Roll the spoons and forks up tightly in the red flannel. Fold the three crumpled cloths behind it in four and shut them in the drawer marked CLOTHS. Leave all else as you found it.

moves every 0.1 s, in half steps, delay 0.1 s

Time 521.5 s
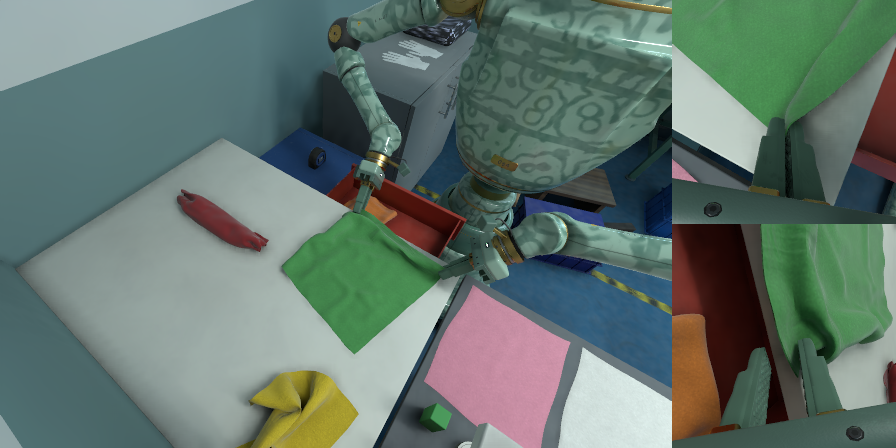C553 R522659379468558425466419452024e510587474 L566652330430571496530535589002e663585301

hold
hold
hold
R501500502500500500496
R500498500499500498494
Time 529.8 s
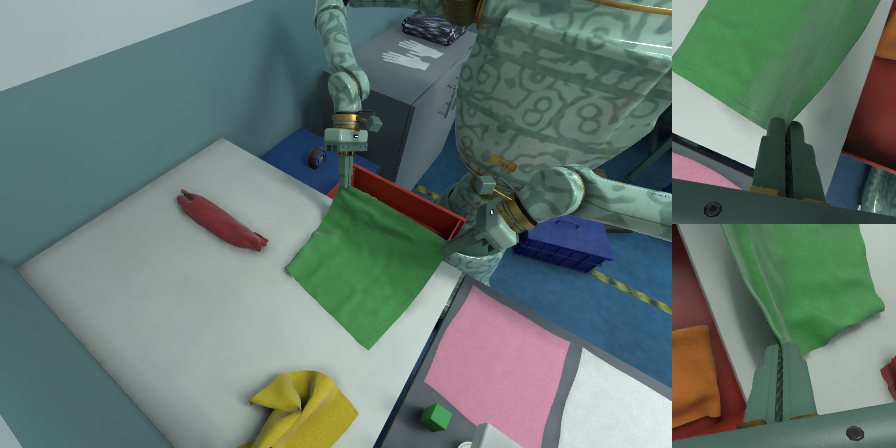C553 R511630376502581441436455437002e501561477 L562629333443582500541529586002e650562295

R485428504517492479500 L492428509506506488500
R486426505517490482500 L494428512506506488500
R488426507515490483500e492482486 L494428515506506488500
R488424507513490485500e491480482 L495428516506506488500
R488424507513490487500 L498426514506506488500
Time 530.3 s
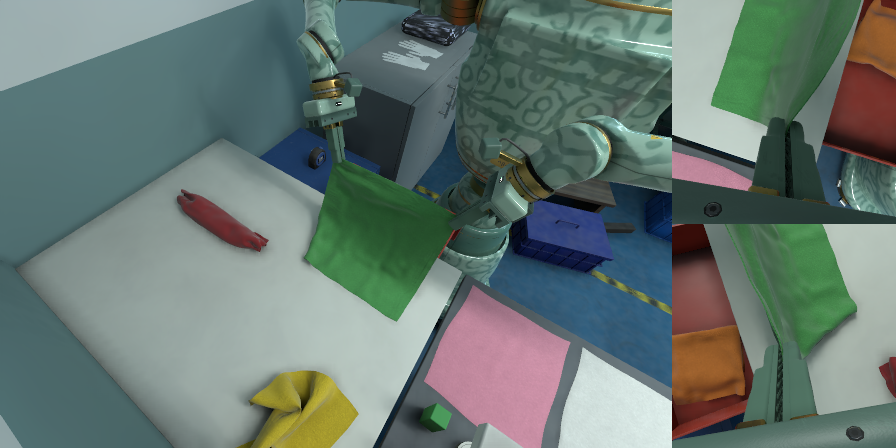C553 R506611377521586454434477428002e500556475 L560610335453588508549519585002e646545295

R489424506513492490500 L501426514507506489500
R492424503511494491500 L501424514507504492500
R496424501509494493500 L503424510505504494500
R498426501508496494500 L505426509506504495500
R498432501506498498500 L505432506505502496500
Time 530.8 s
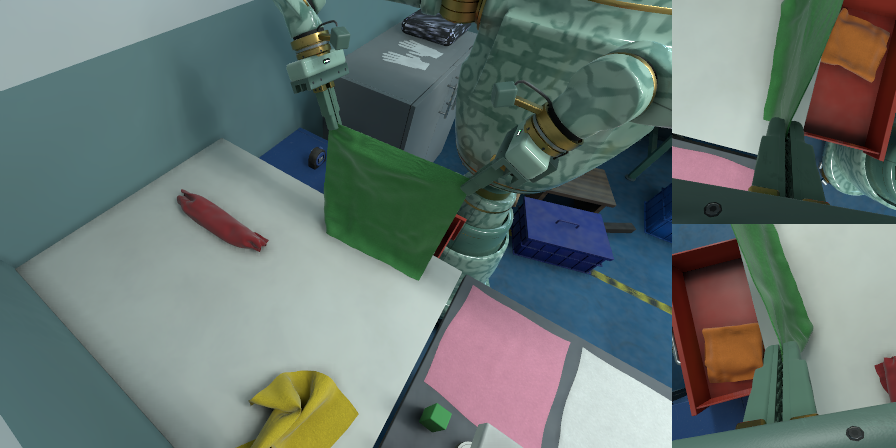C553 R504590379532587463438490422002e498552470 L559590339460591514554510584002e645531298

R500444500504498499500 L504442505503502498500
R500456500 L502456503
R500470500 L502470503502500499500
R500484500502500499500 L501484502
L501494502
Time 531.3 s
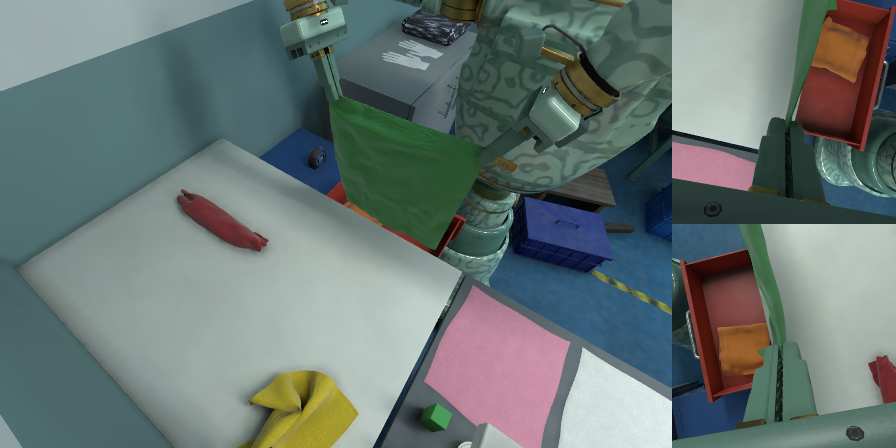C553 R504576379534588467439493421002e496549466 L560577340462591517555507583002e646524300

hold
hold
hold
hold
L500500497
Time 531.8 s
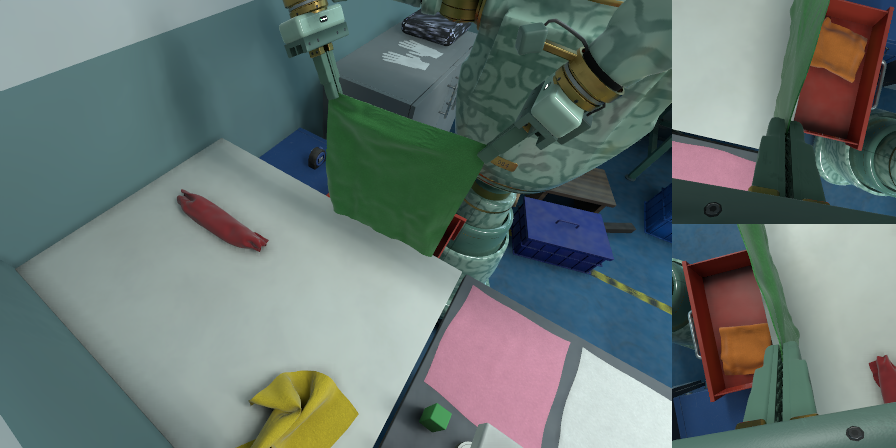C553 R504576379534588467439494421002e496549466 L560576340463591517555507583002e646524300

hold
hold
hold
hold
hold
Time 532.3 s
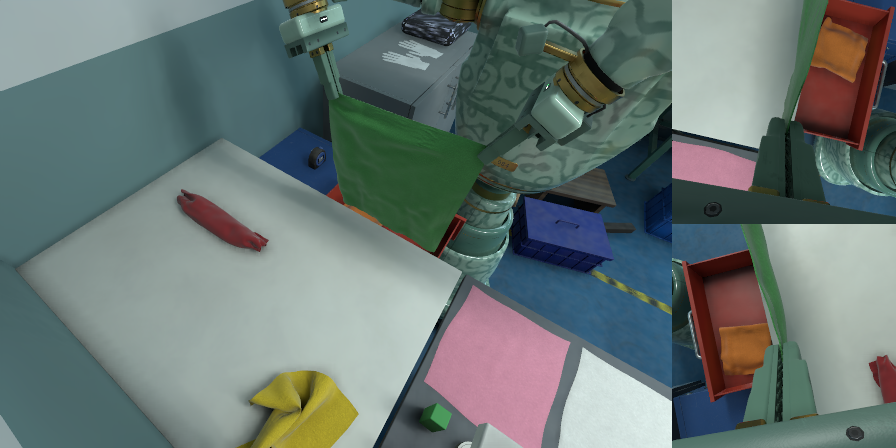C553 R504576379534588467439494421002e496549466 L560576340463591517555507583002e646524300

hold
hold
hold
hold
hold
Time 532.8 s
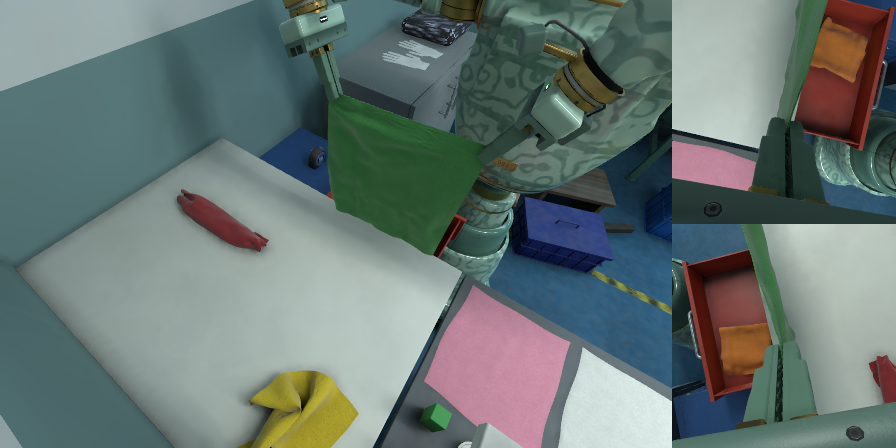C553 R504576379534588467439494421002e496549466 L560576340463591517555507583002e646524300

hold
hold
hold
hold
hold
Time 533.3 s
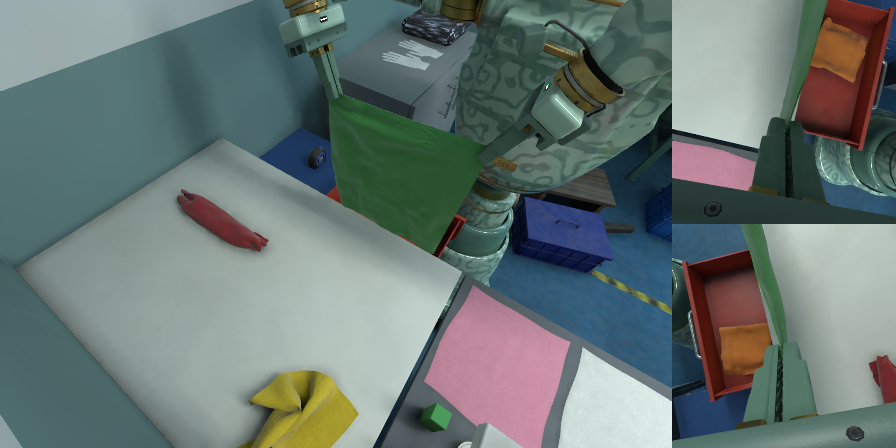C553 R504576379534588467439494421002e496549466 L560576340463591517555507583002e646524300

hold
hold
hold
hold
hold
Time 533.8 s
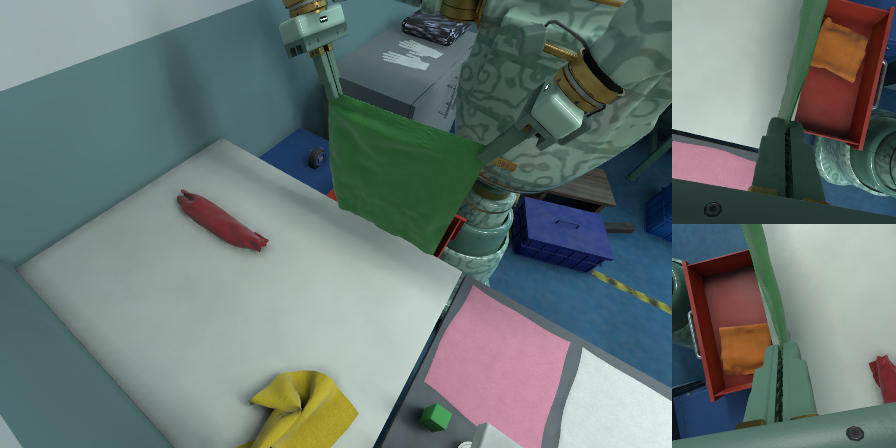C553 R504576379534588467439494421002e496549466 L560576340463591517555507583002e646524300

hold
R501500502 L500502500
R498510497502498499500 L498512497502502499500
R495524491503498498500 L494522492503502498500
R488536481506496495500 L487534483506504495500
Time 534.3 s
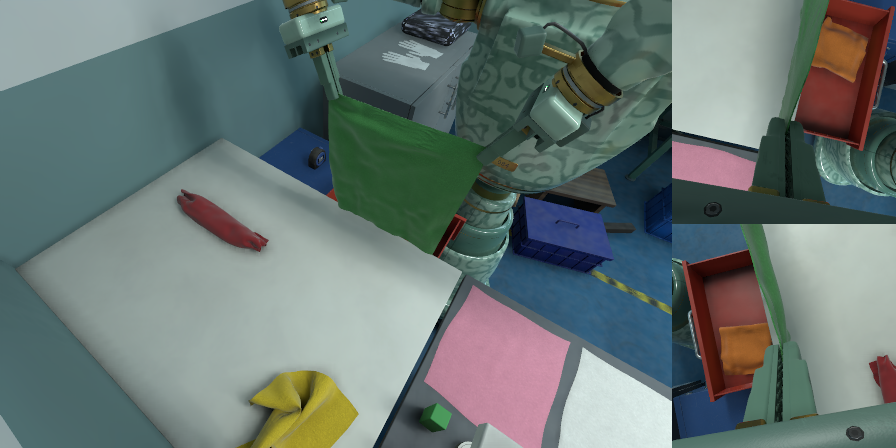C553 R503577379535588467440494420002e496549465 L560577339463591518556506583002e646525299

R483540475508494494500 L482540476511504494500e486530495
R478538469512492493500 L478540469512506493500e482536496
R475534468514492492500 L477534467514508492500
R476534466512492493500 L476532466513508490500
R476536466511494494500 L474534467509506493500
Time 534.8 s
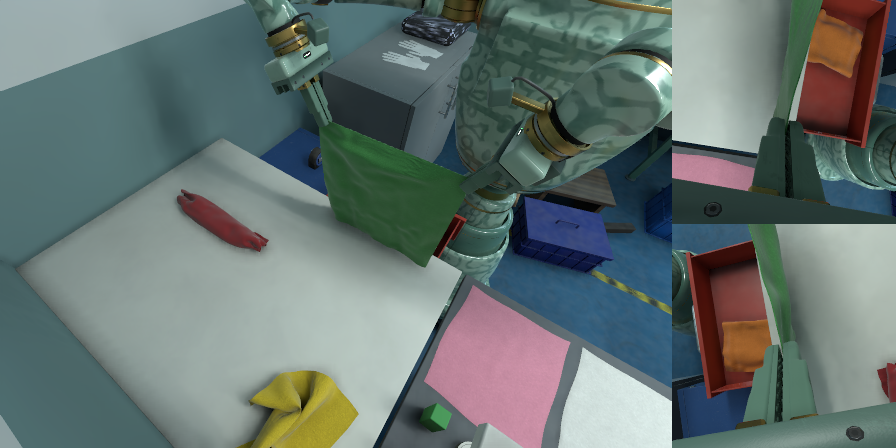C553 R499586372542588478445506417002e494552453 L555587333470591528560495580002e641534298

R474538467508496497500 L475536468506504495500
R475538468505496496500 L477538467506502498500
R478540469503496498500 L477540467506502498500
R478542469504498499500 L478542469503502498500
R477542467 L477542467
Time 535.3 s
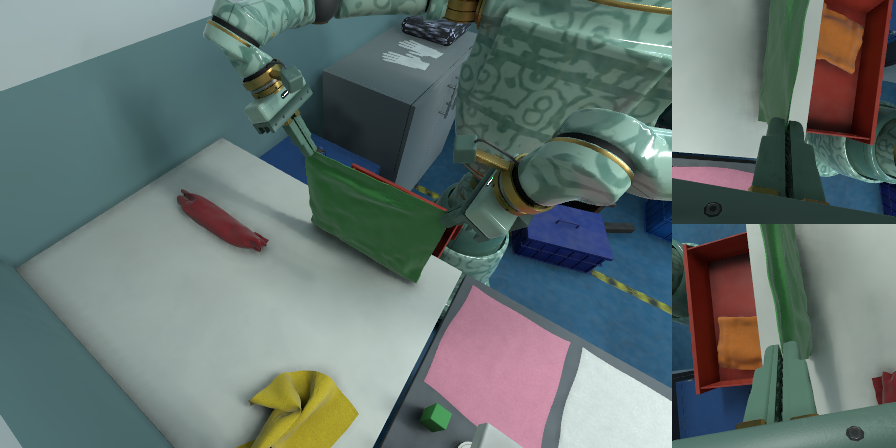C553 R492597363548587486449514415002e494556437 L549597324476590537563485577002e634544300

R477542467 L477540470
R477542467 L477540470
R475540468497502502500 L477542467498498501500
R477542470495502504500 L477544467497498502500
R477542470496502505500 L477542470495498504500
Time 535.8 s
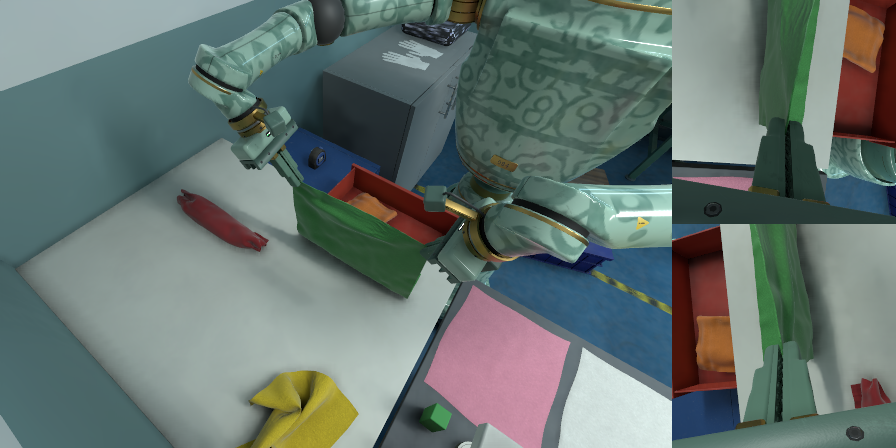C553 R486609354548587487449515415002e496560424 L542609315477590537563485576002e626553304

R481538472495504506500 L479538473494496505500
R483532475494504505500 L483534475494496505500
R487524483495504504500 L487524483495498504500
R490516487497502502500 L491516489497498502500
R495508494 L496508495
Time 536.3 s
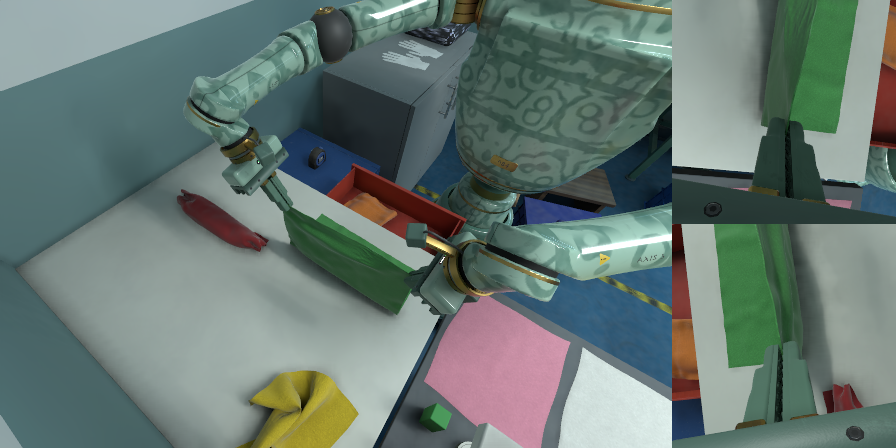C553 R481618347545587483447511416002e500564415 L537619308474591533562489578002e621559308

R499502498
hold
hold
hold
hold
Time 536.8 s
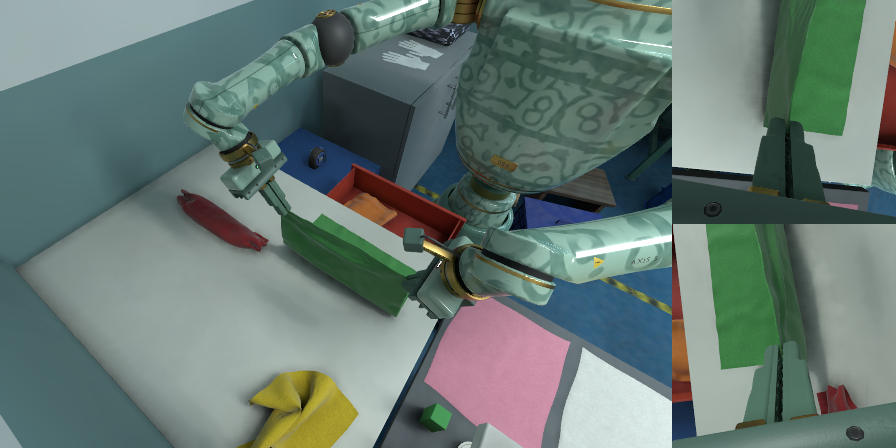C553 R481620346545588482447510416002e501565413 L537620307473591532561490579002e621560308

hold
hold
hold
R496504498497504502500 L494508495497498502500
R491510495495506504500 L487518490494494505500
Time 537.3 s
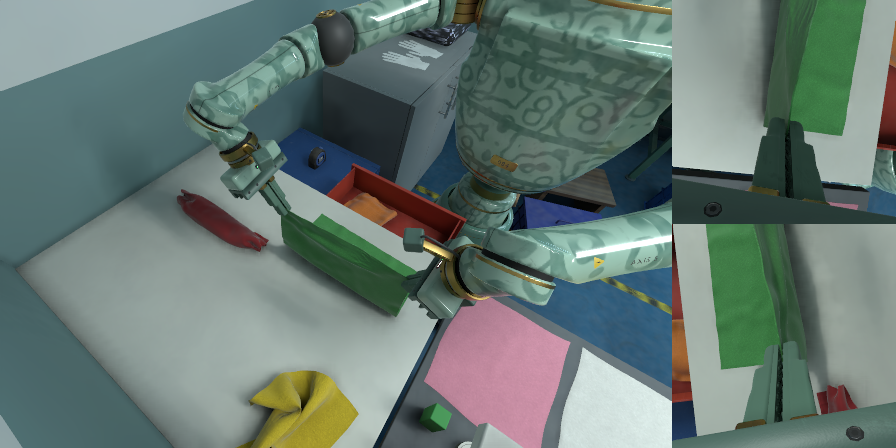C553 R481620346545587482447510416002e501565413 L537620307473591532561490579002e621560308

R492520499489508509500e487508538 L487526493486492508500e508500494
R498526504481508515500e478514576 L493528498478492514500
R506526518473504518500 L504524512473496518500
R515522526470500520500 L516520523473500521500
R520526530472500519500 L521522527475500520500
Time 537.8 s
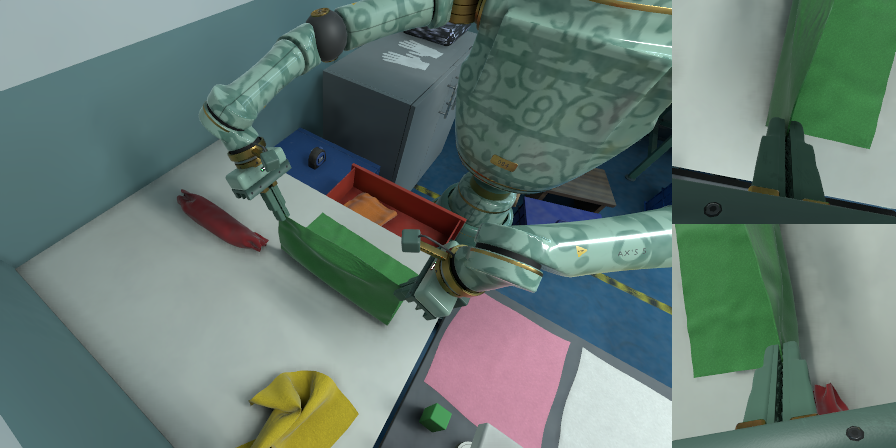C553 R479625347535588468442494419002e497568426 L535626306463591517557508582002e625560306

R523530530475500517500 L521524527475500517500
R522532528477500516500 L520530530478500514500
R520532530479500516500 L520532530480500513500
R520532530481500515500 L521532527479500512500
R522532528481500515500 L521532527479500512500
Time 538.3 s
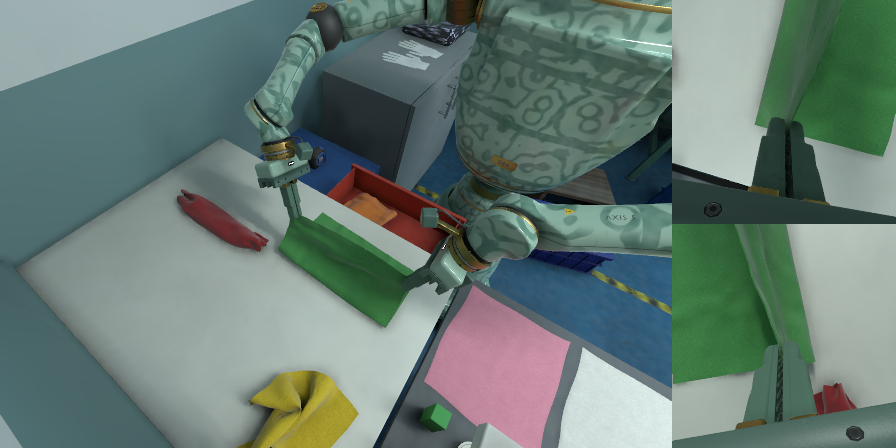C553 R484633354520584449445467423002e497573450 L540634314449586498554534577002e632558301

R522532528481500515500 L521534527480500513500
R520532530481500515500 L518532527478500514500
R520534530481500518500 L517530525478498514500
R519534528481502518500 L517530525478498514500
R521532527481502515500 L518532524480498513500
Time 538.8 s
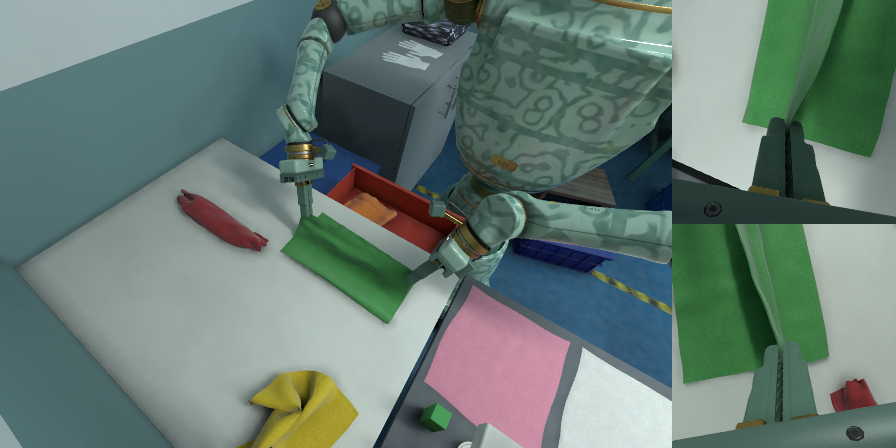C553 R490642362509576435451446431002e500575464 L545642321440578482549554569002e636569301

R521532527484500512500 L518534524483498511500
R518530524489500509500 L516530521486500508500
R516526521491500505500 L512524519491500507500e504530512
R512522516494500502500 L511518514494500505500
R509516511497500502500 L507514509
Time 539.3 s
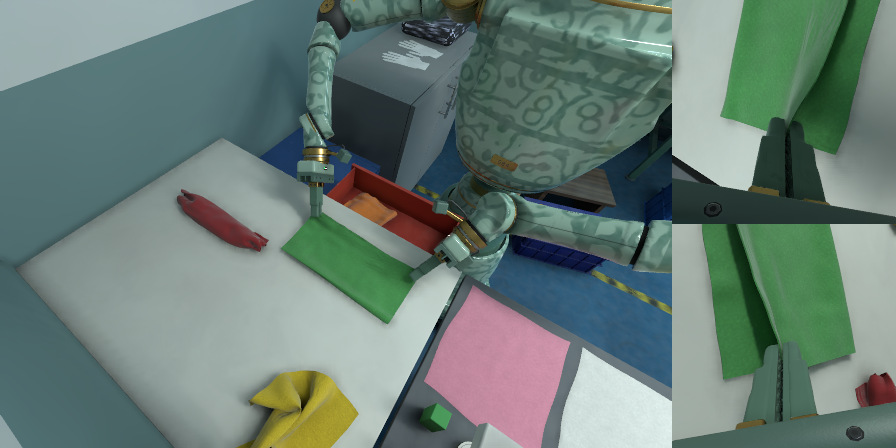C553 R495650368501567426457433439002e503576471 L549650327433569471543567561002e638582305

R505508506 L505508506498500501500
hold
R500498500
hold
hold
R498498497498500501510 L498498497500500500510
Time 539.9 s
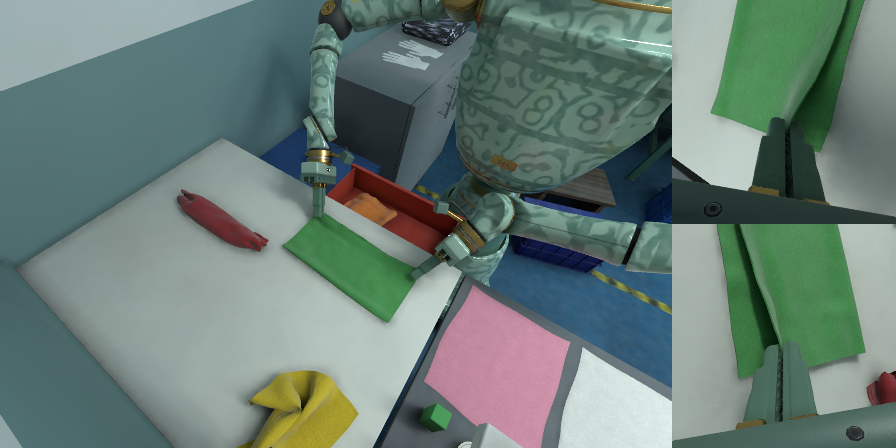C553 R496652370501566425457432440002e504577472 L550652328433567470542568560002e639584306

R496496495498500501515 L496496495500500500515
R495492496500500500500 L498492494
R497482502500500500503 L503482498500500500503
R497466522 L521466507
R501454540502502499504 L537452515502498499504
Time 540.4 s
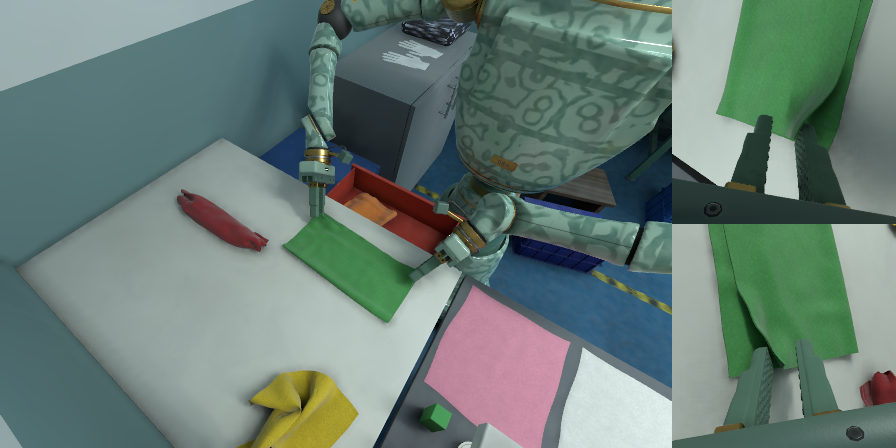C553 R495650369500566424458432441020e503576472 L550651327433568470542568560020e639583305

R507458535505508496500 L541450507509490495500
R513472520511516494500 L535454490517482492503e518468478
R512482506514524492500 L525464483524474489500e511466481
R510488500514530492505 L521472484529470488500e507472487
R510488497513532490500 L519474488531470488500e509474488
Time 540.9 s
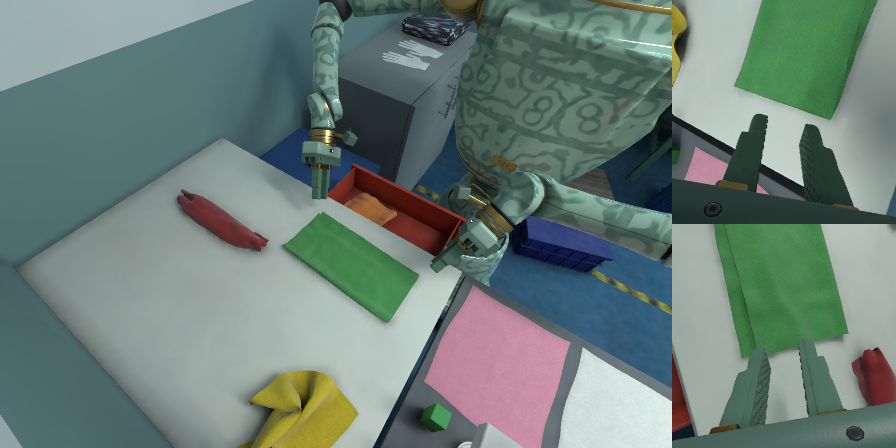C553 R496642376495571429449438441024e504569479 L558639327439574470537559572027e645576300

R512488496514534489506 L517472487531470488506e509472488
R514484492516536488500 L514466479531472488500e510464487
R517480489517538487505 L509458470530474487504
R522478486515536486500 L501454459530476487500
R525480483513534487503 L492454453530478490500
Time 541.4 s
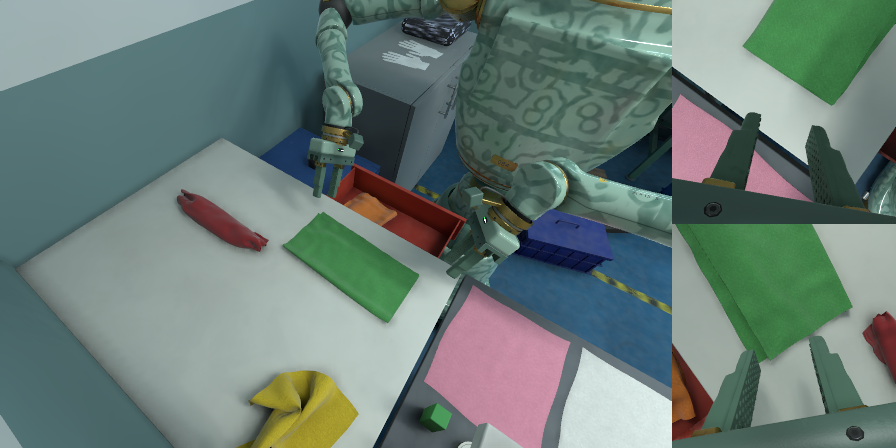C553 R499638374483581443426451454040e504573475 L562631322455587479520532592037e647567297

R522482483513530490500 L487460454525482490500
R519484485511524491500 L488466461519488492503
R515488491508518494500 L490474470514492495500
R511492494505512496500 L491482479510494497500
R506496498503506498500 L497490490
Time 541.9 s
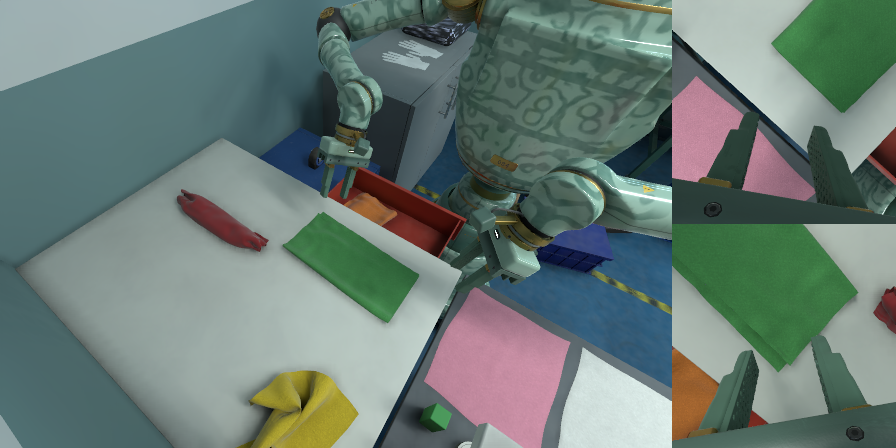C553 R505634370478587457412463470043e503580466 L560621311464593493508511599040e648559295

R502498499502502499503
hold
hold
R501500502
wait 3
R504500489503510498500
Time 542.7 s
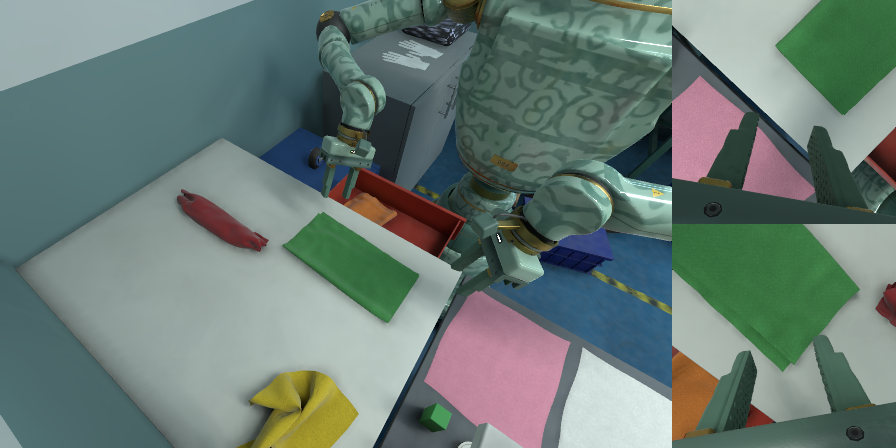C553 R505633370478588458411464472046e502581464 L559620310465593494506509599040e648559295

R507500477507520492503
R513504465511530489500e496526427
R515506458515538486500 L500500500
R516508452515542486500
R516512455515542486500
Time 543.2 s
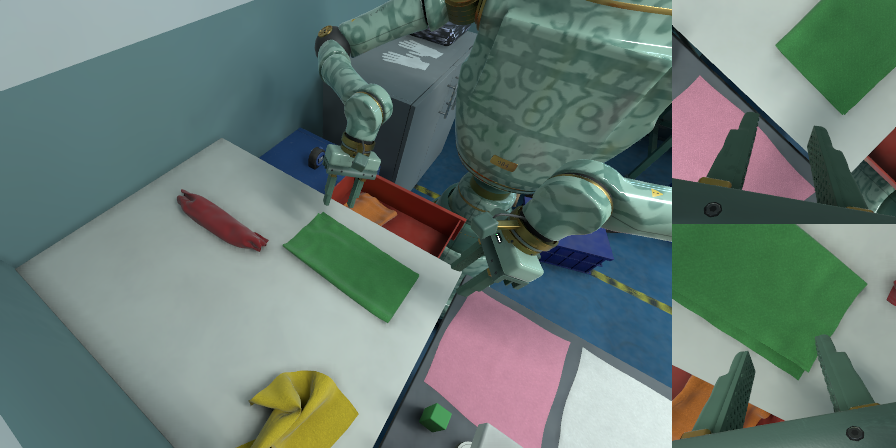C553 R508634363478593470404473489049e502586450 L559620310465593494506509599040e648559295

R515516458513542485500
R514516456511542484503
R514518456509542483500
R514520459509542483500
R512524460508542484500
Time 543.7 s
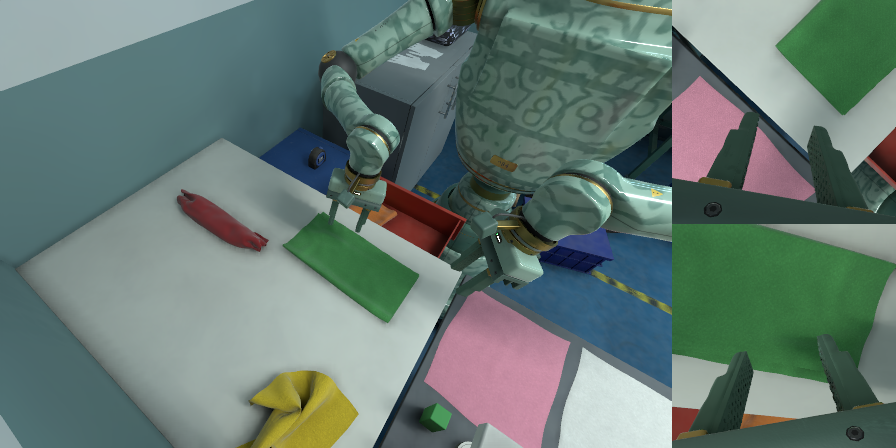C553 R512639351485598489404488524052e506590429 L559620310465593494506509599040e648559295

R511528461508542484500
R511536461505542484500
R510544464503538485500
R507550479503524490500
R502548493500510497500
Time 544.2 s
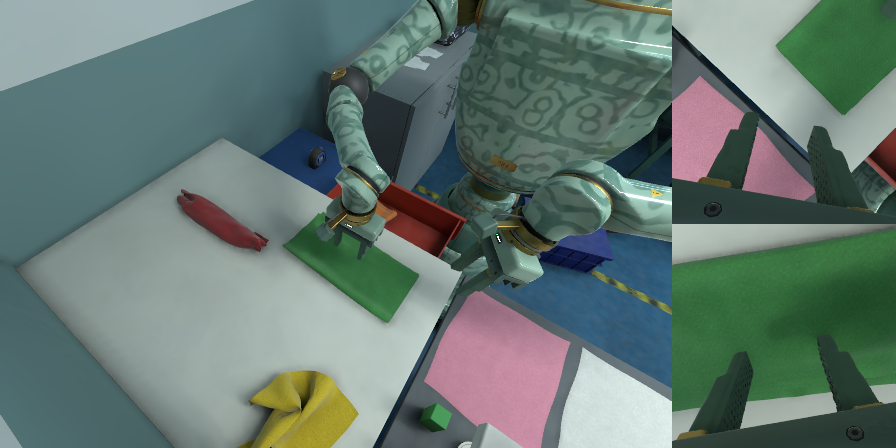C553 R515648341498600500419499558052e512592414 L559620310465593494506509599040e648559295

R500540500
R500528500
R501516502
hold
hold
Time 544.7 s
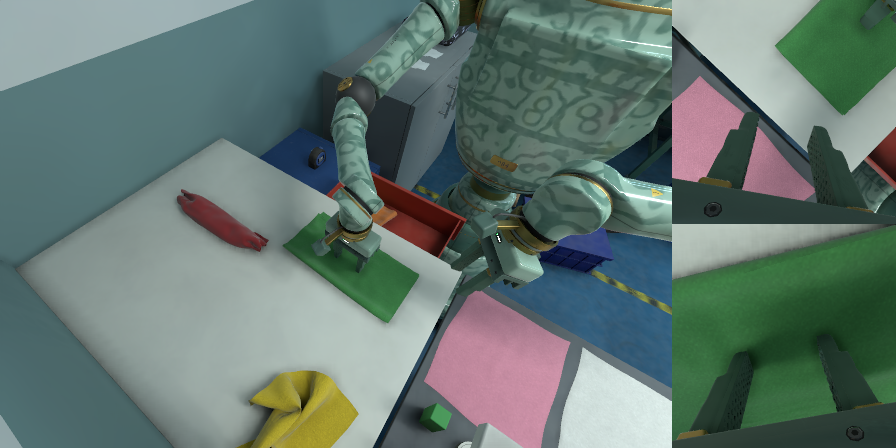C553 R515657340500600500421500562052e515595412 L559620310465593494506509599040e648559295

hold
R501504502500500500494
hold
hold
hold
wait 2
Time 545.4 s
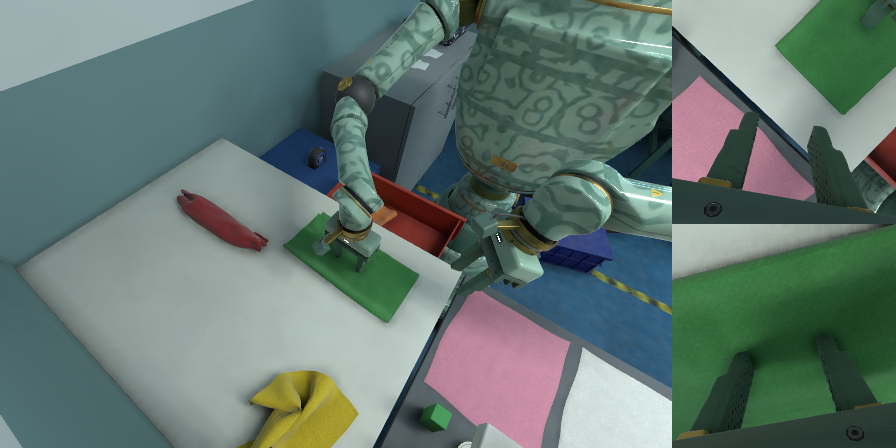C553 R515657340500600499422501562046e515595412 L559620310465593494506509599040e648559295

R500504503500498500494
hold
hold
R500504503503500500494
hold
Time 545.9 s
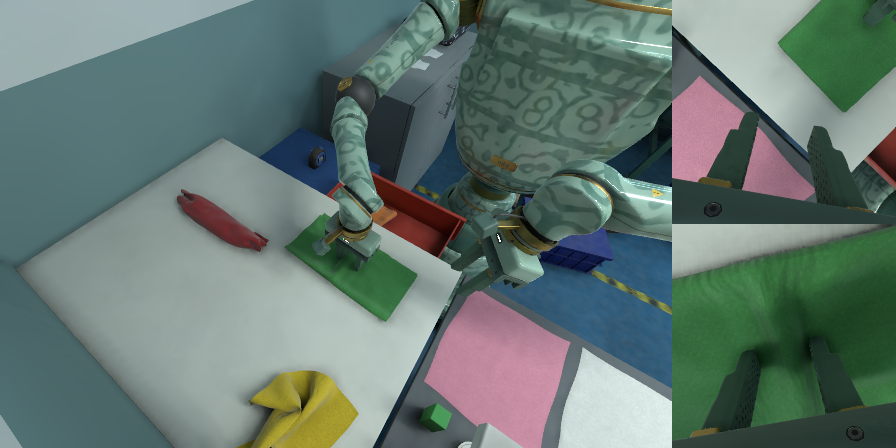C553 R515657340500600499421501562040e515595413 L559620310465593494506509599040e648559295

hold
hold
R500504503500500500494
hold
hold
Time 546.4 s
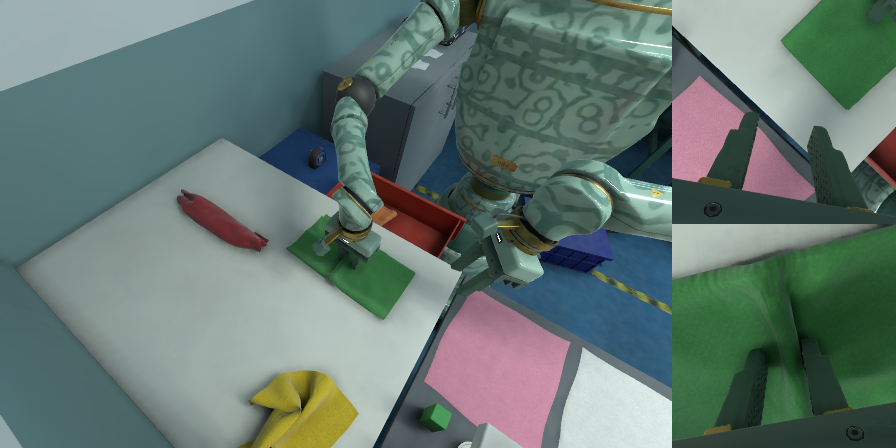C553 R515657340501600500421501562029e515595412 L559620310465593494506509599040e648559295

hold
R500504503501500502494
hold
hold
hold
R500504503500500500494
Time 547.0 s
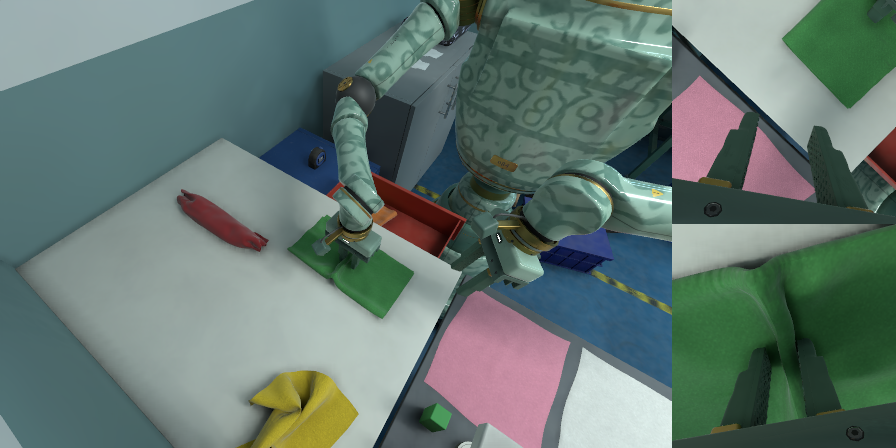C553 R515657340500600500422500562023e515595412 L559620310465593494506509599040e648559295

hold
hold
hold
R500504503500498500494
hold
hold
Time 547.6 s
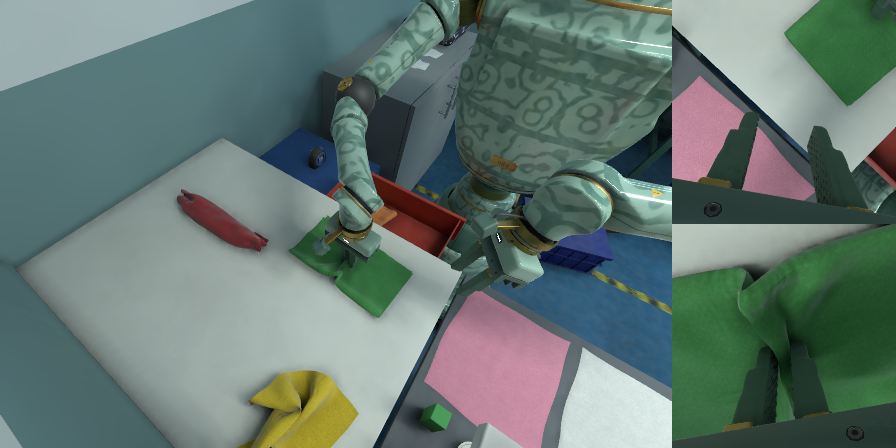C553 R515657340500600499421501562012e515595413 L559620310465593494506509599040e648559295

hold
R501504502503500500496
hold
R501504502500500500500
hold
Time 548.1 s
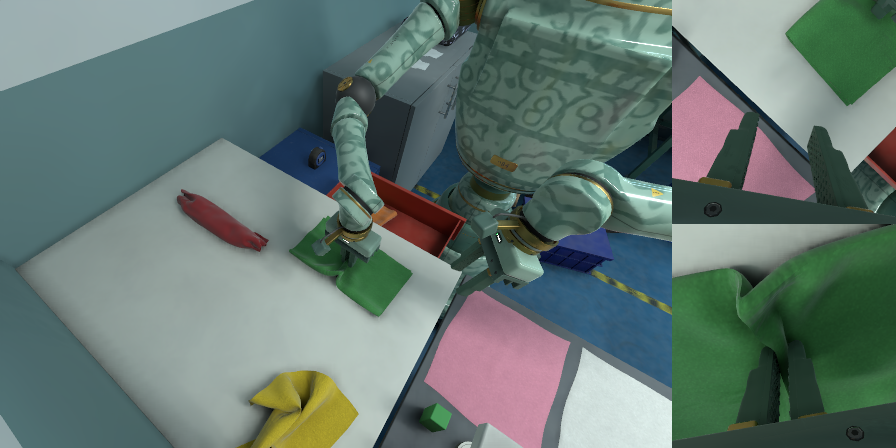C553 R515657340500600500421500562009e515595412 L559620310465593494506509599040e648559295

R501504502500500500497
hold
hold
hold
R501506502502498499497
R501506502502498499504
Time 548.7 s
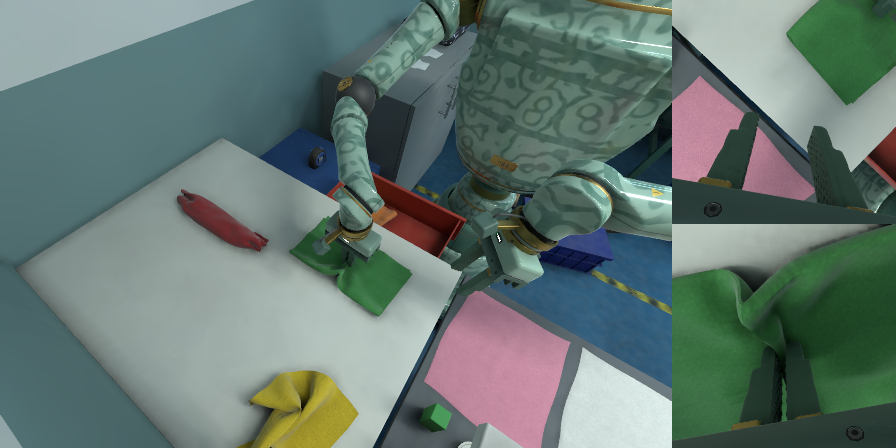C553 R515656339500600499421500562004e515595412 L559620310465593494506509599040e648559295

R499508506502500499504
hold
R501508504501500502500
hold
hold
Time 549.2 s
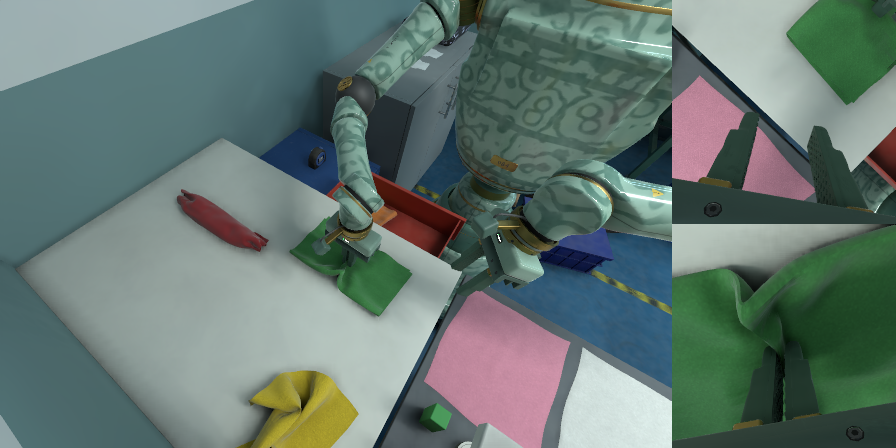C553 R515656339500600499421500562004e515595412 L559620310465593494506509599040e648559295

hold
R501490504
R501470504
R498444501
R498428501
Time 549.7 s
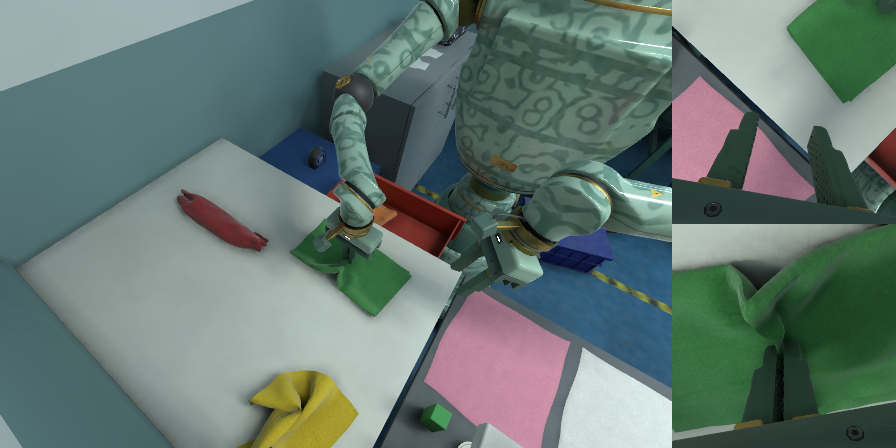C553 R515652340500600500421500562004e514594413 L559620310465593494506508599040e648559295

R500420500
R501420502
R504420502
R505420504
R508420507
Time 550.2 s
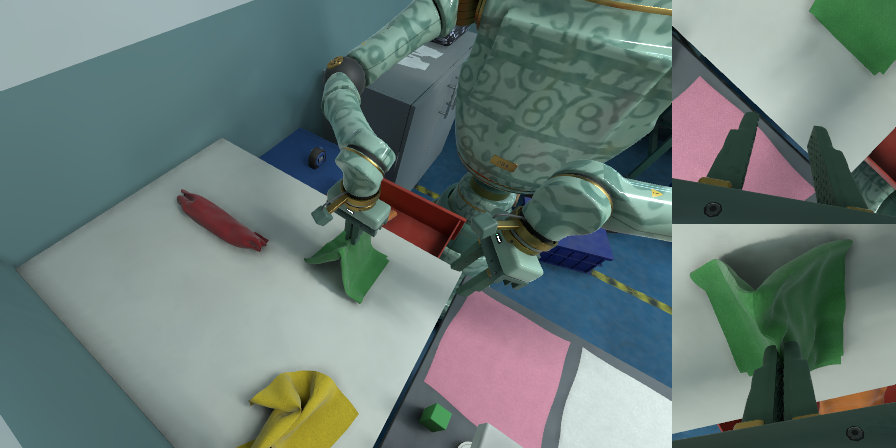C553 R515632340500600500421500562004e509585412 L559620310465593494506509599040e648559295

R515422509502498499500
R526432518
R541444527502498499500e486470508
R554462534502496499500
R563478539502496499500
